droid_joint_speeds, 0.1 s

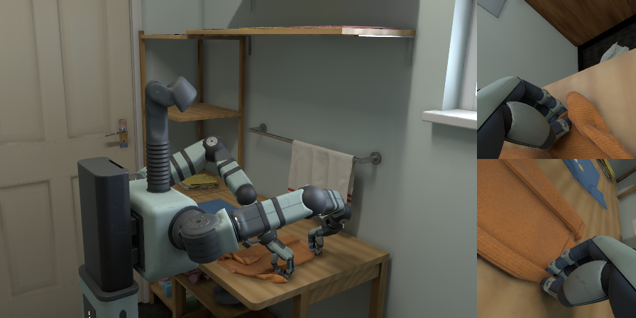R joints 108 22 49 66 24 -46 -104, 590 -103 13, 0 -1 -100, 10 99 -1, 0, tips 14 36 102, 18 46 105, 3 45 103, -11 42 102. L joints 118 -6 64 106 35 13 -33, 389 -156 12, 0 0 -100, -57 82 0, 0, tips 14 -37 102, 18 -50 105, 3 -47 104, -10 -45 102. Torso joints 567. Base. Camera -488 -1143 726, 56 79 -25, 82 -58 1

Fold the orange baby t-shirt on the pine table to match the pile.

[0.06, -0.05, -0.04, 0.00, 0.06, -0.02, 0.02, 1.00, 0.000, 0.000, 0.000, 0.000, 0.000, 0.000, 0.000, 0.000, 0.000, 0.000, 0.000, 0.000, 0.05, 0.12, 0.04, 0.06, -0.09, -0.07, -0.09, 1.00, 0.000, 0.000, 0.000, 0.000, 0.000, 0.000, 0.000, 0.000, 0.000, 0.000, 0.000, 0.000, 0.000, 0.000, 0.000, 0.00]
